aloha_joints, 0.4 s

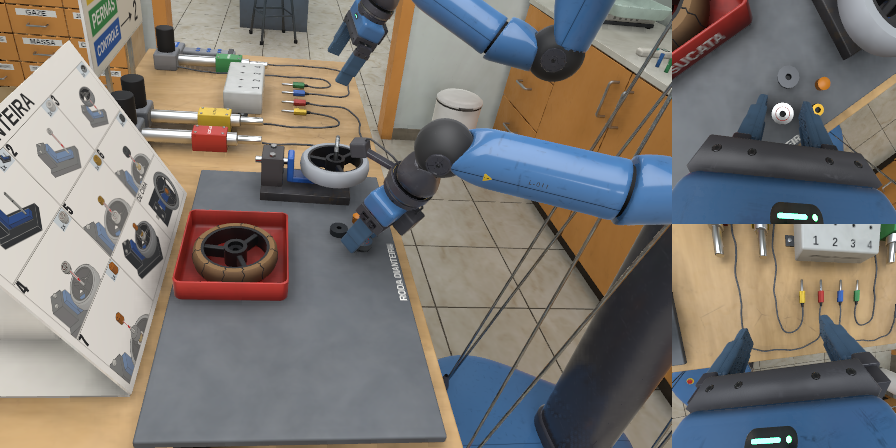R joints 29 1 112 0 -86 142, 474 -430 162, 40 -22 -89, 10 -96 28, 94. L joints -24 -1 92 11 -65 156, 467 2 37, 32 -33 -89, -72 -70 1, 46. Torso joints 830. Camera 617 651 532, -13 -80 -59, -99 9 10
[-0.416, -0.025, 1.599, 0.196, -1.134, 2.716, 0.48, 0.500, 0.009, 1.961, 0.001, -1.500, 2.484, 1.00, 0.830]

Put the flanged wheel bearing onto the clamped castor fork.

[-0.416, -0.025, 1.597, 0.195, -1.133, 2.717, 0.00, 0.500, 0.009, 1.961, 0.001, -1.500, 2.484, 1.00, 0.830]
